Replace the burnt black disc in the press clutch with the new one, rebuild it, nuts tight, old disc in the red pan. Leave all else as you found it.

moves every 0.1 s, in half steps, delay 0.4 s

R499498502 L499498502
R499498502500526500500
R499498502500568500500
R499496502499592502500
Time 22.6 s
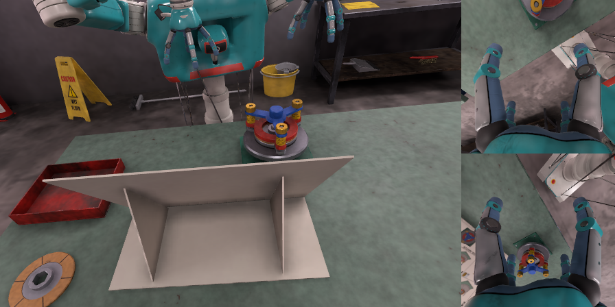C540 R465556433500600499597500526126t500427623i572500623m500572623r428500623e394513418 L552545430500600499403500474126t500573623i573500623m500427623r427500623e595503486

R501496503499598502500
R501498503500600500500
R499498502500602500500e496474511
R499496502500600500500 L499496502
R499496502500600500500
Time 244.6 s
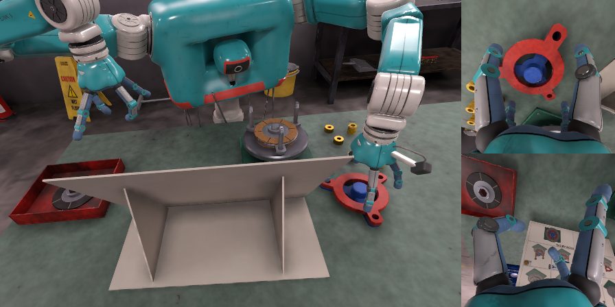C540 R432562365500600499588499452053t500467613i592500612m500533614r404500608e364522387 L564603346500600500479500402126t500573623i573500623m500427623r427500623e587534413

L497518501500502500500
hold
hold
hold
Lt500495500i494500500m500505500r506500500
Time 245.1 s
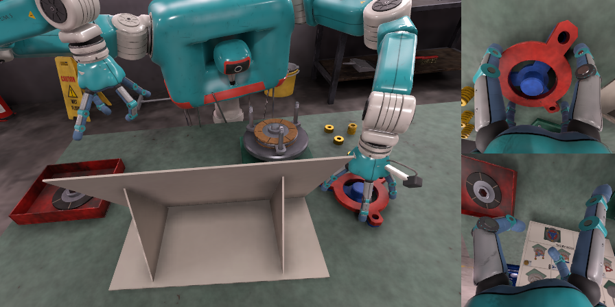C540 R432562365500600499588499452053t500467613i592500612m500533614r404500608e364522387 L564613347500600500477500403126t500573623i573500623m500427623r427500623e586539412

hold
Lt500495500i499500500m500504500r505500500
Lt500497500i501500501m500499500r505500500
Lt500497500i501500501r505500500
Lt500497500m500499500r505500500
Lt500497500r505500500
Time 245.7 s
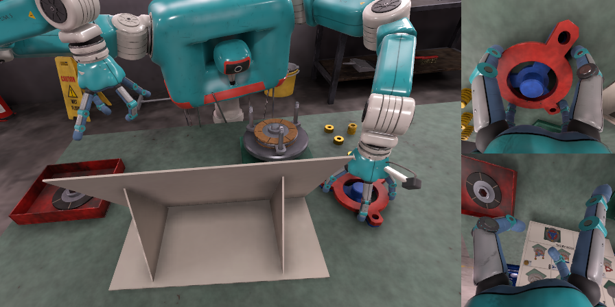C540 R432562365500600499588500452053t500467613i592500612m500533614r404500608e364522387 L564613347500600500477500403124t500568623i570500622m500431623r432500623e586540412

Lr505500500
Lt500498500r505500500
Lr505500500
Lt500499500r505500500
Lt500499500r505500500
Lr501500500
Lt500499501i492500503m500507502r507500501
Lt500492501i482500505m500517504r516500500
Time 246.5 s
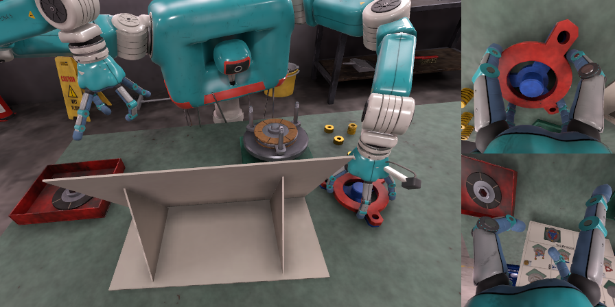C540 R432562365500600499588499452053t500467613i592500612m500533614r404500608e364522387 L564613346500600500477500403119t500562624i573500623m500430623r443500623e586539412

Lt500485501i472500505m500527504r526500498
Lt500485501i470500505m500528504r527500498
Lm500527503r527500498
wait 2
L499472502
L500442504
L497410510e516440512
L493388524
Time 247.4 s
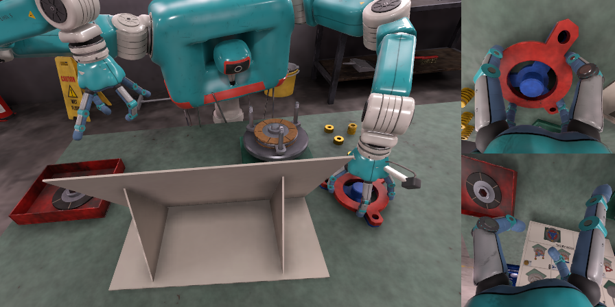C540 R432562365500600499588499452053t500467613i592500612m500533614r404500608e364522387 L564613347500600500477500403111t500558625i570500624m500434624r446500623e586539412

L490384532
L487390537
L485400545
L477408554
L461440570
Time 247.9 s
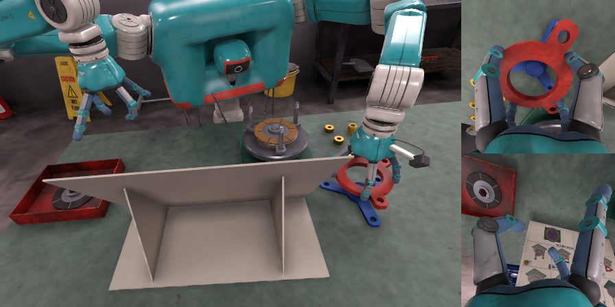C540 R432562365500600499588500452053t500467613i592500612m500533614r404500608e364522387 L564598349500600500477500403111t500558625i570500624m500434624r446500623e590529414

L445474581
L431492580
L422492572e489476503
L414492565e472472492
L410492560501500498500
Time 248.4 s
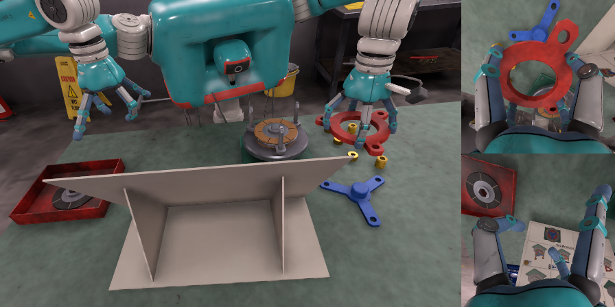C540 R432562365500600499588500452053t500467613i592500612m500533614r404500608e364522387 L558575362499600499477499403111t500558625i570500624m500434624r446500623e596513423

L410492558
L412496554
L427502545
L447508534
L473504519
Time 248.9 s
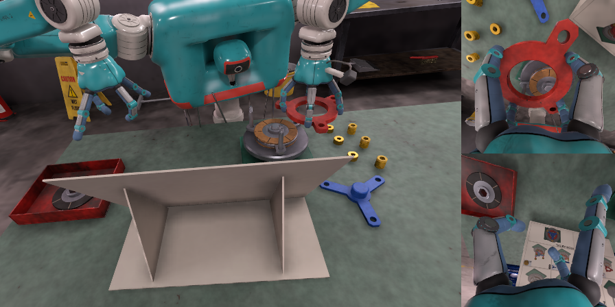C540 R432562365500600500588500452053t500467613i592500612m500533614r404500608e364522387 L536574381500600500477500403111t500558625i570500624m500434624r446500623e593507423

hold
hold
L501502503
L501512503m499526503r528500497
L501516503m499526503
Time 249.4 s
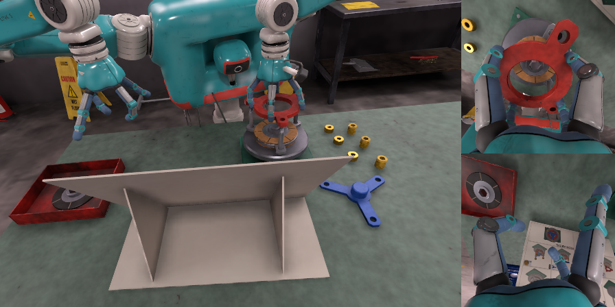C540 R432562365500600499588499452053t500467613i592500612m500533614r404500608e364522387 L519577392500600500477500403111t500558625i570500624m500434624r446500623e583505418

L499514502m499526503
L499524502m499526503
L499536502m499526503
L501542503m498526503
L501540503m498526503
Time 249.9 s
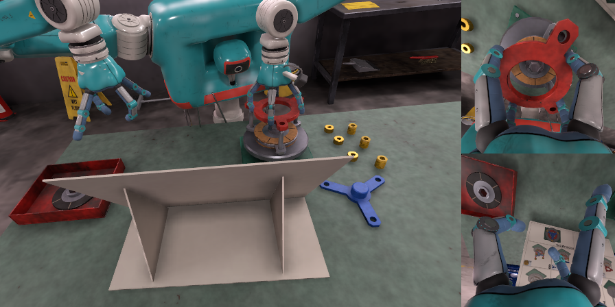C540 R432562365500600499588500452053t500467613i592500612m500533614r404500608e364522387 L520580392500600500477500403111t500558625i570500624m500434624r446500623e583507418

L499534502m498526503
L499524502m498526503
L499508502m498526503
Lm498526503
Lm498526503
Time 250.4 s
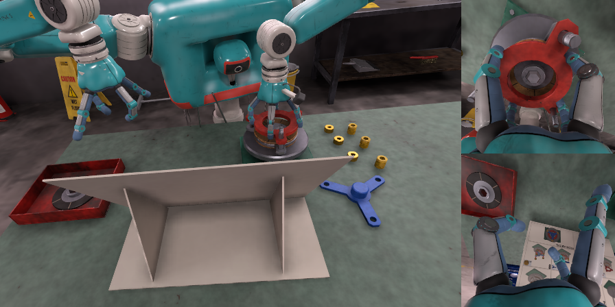C540 R432562365500600499588499452053t500467613i592500612m500533614r404500608e364522387 L520591392500600500477500403111t500558625i570500624m500434624r446500623e583513415

Lm498526503
L501504503t500490500i479500504m499520503r521500499
L501502503t500497500i493500502m500507501r507500500
Lt500501500i501500500m500499500r499500500
Lt500502500m500498500r498500500
L501498503t500503501m500498501r497500501
L499494502t500504501r496500501
L499484502t500508500i499500501m500498500r486500500
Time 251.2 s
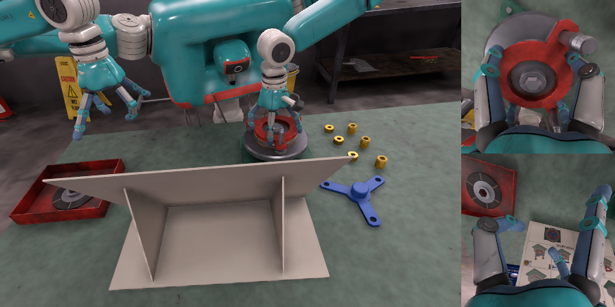C540 R432562365500600499588499452053t500467613i592500612m500533614r404500608e364522387 L520595392500600500477500403112t500559624i571500623m500433624r445500623e582515414

L499466502t500507498m500498499
L499448502t500506498i501500500m500499499r491500499
L500436500500498500500i501500500m500500499e502462515
L500432500
L499454502
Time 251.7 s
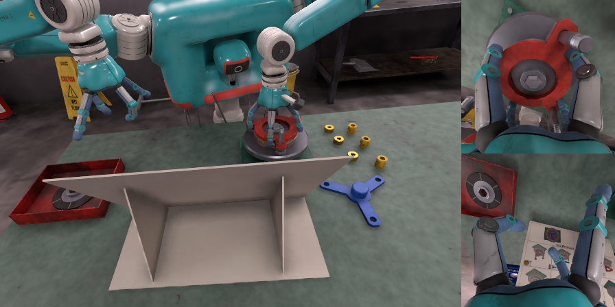C540 R432562365500600499588500452053t500467613i592500612m500533614r404500608e364522387 L520593392500600500477500403123t500566625i572500623m500430624r434500624e582514414

Li498500500
hold
hold
L524484510t500495500i497500499m500504500r504500500
L552470517t500488500i489500499m500512500r512500500
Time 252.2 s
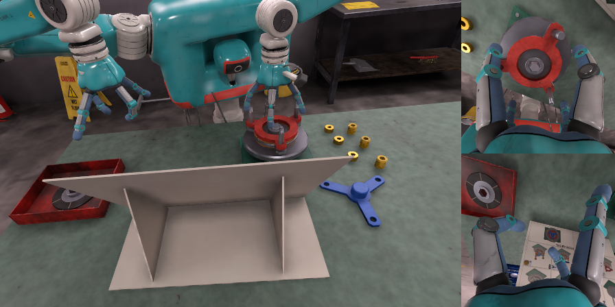C540 R432562365500600499588499452053t500467613i592500612m500533614r404500608e364522387 L519579392500600500478500403126t500571623i573500624m500430623r429500623e583506418

L585474525t500488500i489500500r512500500
L609488532t500491500i489500500m500511500r511500500
L618496536t500494500i489500500m500511500r511500500
L620498537t500496500i489500500m500511500r512500500e586506591
L617502538t500496500i489500500m500511500r511500500e575506596
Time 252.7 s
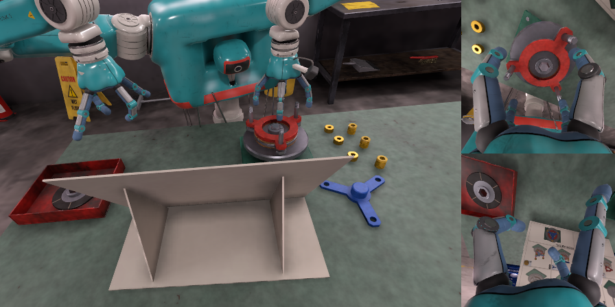C540 R432562365500600499588499452053t500467613i592500612m500533614r404500608e364522387 L527576394500600500478500403112t500563623i564500623m500437624r437500623e588504421

L614512536t500494500i489500500m500511500r512500500
L604538532t500493500i488500500m500511500r512500500
L590568528t500491500i488500500m500512500r512500500
L573588523t500491500i488500500m500512500r512500500
L559596519t500491500i488500500m500513500r512500500
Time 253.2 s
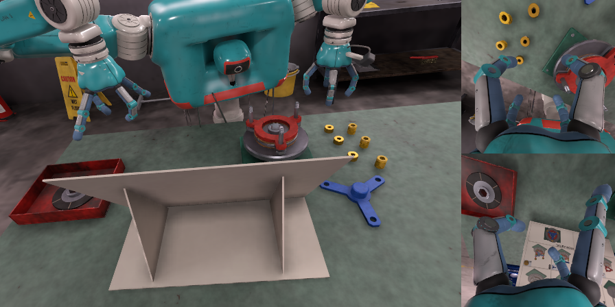C540 R432562365500600499588499452053t500467613i592500612m500533614r404500608e364523387 L560576404500600500478500403087t500553623i548500623m500453623r453500623e613505444

L540584515t500488500i489500500m500506500r506500500
L525562508t500488500i494500500m500506500r506500500e508524502
L511532504t500487500i496500500
L503508502500500500500t500497499i492500498m500509498r509500498
Lt500497500i499500500m500502500r501500500
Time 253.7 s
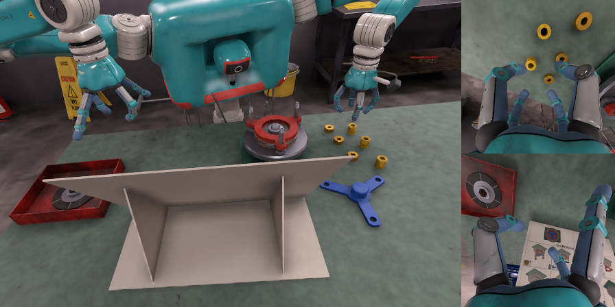C540 R432562365500600499588499452053t500467613i592500612m500533614r404500608e364522387 L581598410500600500478500403057t500540623i531500624m500470624r470500623e624517460

Lt500498500
L499500502t500496500i497500500m500503500r503500500
L499518502t500495500i495500500m500505500r505500500
L501536503t500495500
L501538503t500495500i495500500m500505500r505500500
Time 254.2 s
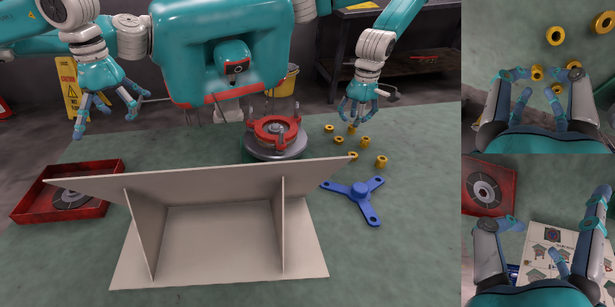C540 R432562365500600499588499452053t500467613i592500612m500533614r404500608e364523387 L583604411500600500477500403039t500529623i524500623m500476623r476500623e625520460

L498530503t500495500i495500500m500505500r505500500
L498516503t500495500i495500500m500505500r505500500
Lt500495500i495500500m500505500r505500500
Lt500495500i500500499m500501500r501500500
Lt500498499i495500498m500504498r504500498
